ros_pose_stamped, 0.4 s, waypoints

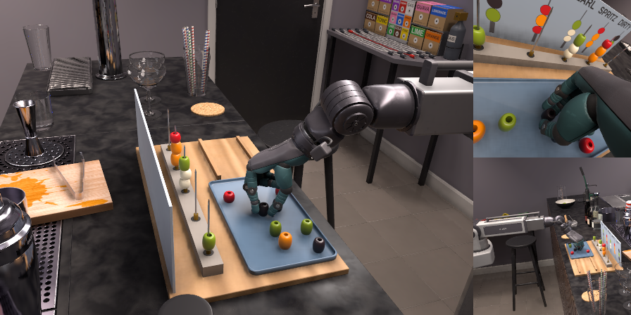R 683 -278 34, 12 8 -99, 56 -83 0, 13, tips 15 32 123, 24 59 122, 6 60 124, -9 31 78, -18 32 70. Base. Camera 1088 220 471, -50 -73 -47, -84 55 4
pose: {position: {x: 0.6832, y: -0.2784, z: 0.0337}, orientation: {x: -0.954, y: -0.292, z: -0.067, w: 0.021}}
gripper: {position: 0.0126}
thumb: {thumb_x: 0.0149, thumb_y: 0.0319, thumb_z: 0.1228}
index: {index_x: 0.0242, index_y: 0.0590, index_z: 0.1221}
middle: {middle_x: 0.0059, middle_y: 0.0600, middle_z: 0.1240}
ring: {ring_x: -0.0085, ring_y: 0.0314, ring_z: 0.0782}
little: {little_x: -0.0185, little_y: 0.0323, little_z: 0.0700}
base: {forward: 0.0000, left: 0.0000, turn_left: 0.000}

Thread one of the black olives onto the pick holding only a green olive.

pose: {position: {x: 0.6861, y: -0.2776, z: 0.0457}, orientation: {x: -0.954, y: -0.292, z: -0.067, w: 0.021}}
gripper: {position: 0.0000}
thumb: {thumb_x: 0.0151, thumb_y: 0.0377, thumb_z: 0.1208}
index: {index_x: 0.0232, index_y: 0.0580, index_z: 0.1221}
middle: {middle_x: 0.0059, middle_y: 0.0575, middle_z: 0.1220}
ring: {ring_x: -0.0085, ring_y: 0.0304, ring_z: 0.0742}
little: {little_x: -0.0164, little_y: 0.0313, little_z: 0.0660}
base: {forward: -0.0004, left: -0.0010, turn_left: 0.000}
